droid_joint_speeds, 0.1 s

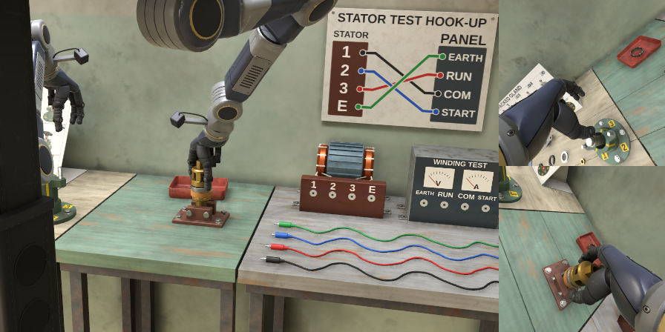R joints 16 94 -139 87 37 -12 76, 492 -28 103, 0 -1 -100, 67 74 -1, 61, tips 15 8 124, 24 85 126, 6 85 125, -10 40 66, -22 39 60. L joints -43 14 66 129 -5 -98 -15, 398 284 223, 0 0 -100, -97 -23 0, 68, tips 15 -5 124, 24 -88 126, 6 -88 125, -10 -40 66, -22 -39 60. Torso joints 685. Base. Camera -718 -680 548, 88 39 -28, 41 -91 3

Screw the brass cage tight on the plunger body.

[-0.21, 0.15, -0.38, -0.24, -0.04, 0.76, -0.20, 0.36, 0.000, 0.000, 0.000, 0.000, 0.000, 0.000, 0.000, 0.000, 0.000, 0.000, 0.000, 0.000, 0.000, 0.000, 0.000, -0.01, -0.01, 0.00, 0.01, 0.00, 0.00, 0.01, 0.29, 0.000, 0.000, 0.000, 0.000, 0.000, 0.000, 0.000, 0.000, 0.000, 0.000, 0.000, 0.000, 0.000, 0.000, 0.000, 0.000, 0.000, 0.000, 0.00]
